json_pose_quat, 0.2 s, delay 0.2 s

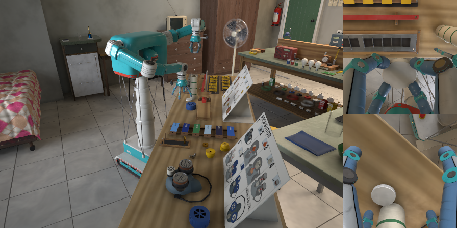R 385 50 46, -1 1 -100, -40 92 1, 126, tips 0 -73 123, 73 0 123, 0 73 123, -73 0 123. L 327 297 324, 0 -1 -100, 96 -26 0, 42, tips 0 28 122, 28 0 122, 0 -28 122, -27 0 122. Base. Camera 1426 -1269 707, -59 68 -44, 76 65 -2
{"right": {"position": [0.385, 0.050, 0.046], "rotation": [0.004, 0.203, -0.979, -0.006], "gripper": 0.126, "thumb": [0.000, -0.073, 0.123], "index": [0.073, 0.000, 0.123], "middle": [0.000, 0.073, 0.123], "ring": [-0.073, 0.000, 0.123]}, "left": {"position": [0.327, 0.297, 0.324], "rotation": [0.002, 0.794, 0.607, -0.005], "gripper": 0.042, "thumb": [0.000, 0.028, 0.122], "index": [0.028, 0.000, 0.122], "middle": [0.000, -0.028, 0.122], "ring": [-0.027, 0.000, 0.122]}, "base": [0.000, 0.000, 0.000]}

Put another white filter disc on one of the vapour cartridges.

{"right": {"position": [0.396, 0.063, 0.027], "rotation": [0.004, 0.190, -0.982, -0.006]}, "left": {"position": [0.328, 0.297, 0.324], "gripper": 0.027, "thumb": [0.000, 0.018, 0.119], "index": [0.014, 0.000, 0.117], "middle": [0.000, -0.013, 0.117], "ring": [-0.013, 0.000, 0.117]}}
